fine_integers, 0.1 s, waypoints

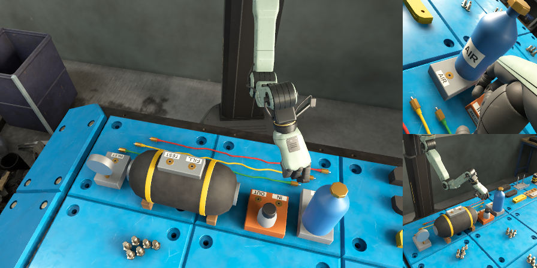R 690 36 921, -13 6 -99, 96 24 -11, 33, tips 21 19 137, 21 90 132, 8 52 90, -14 49 79. Base. Camera 1201 -238 1790, -60 -1 -80, 2 100 -3
68990,3607,92129,-18519,-23644,537,3269,2080,1938,13658,2149,8995,13239,793,5239,9007,-1368,4868,7946,0,0,0

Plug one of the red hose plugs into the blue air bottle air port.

66641,5778,91119,-20829,-21564,-152,2220,2180,2737,12858,2249,7995,13039,785,5211,9057,-1370,4868,7936,-14,0,-7
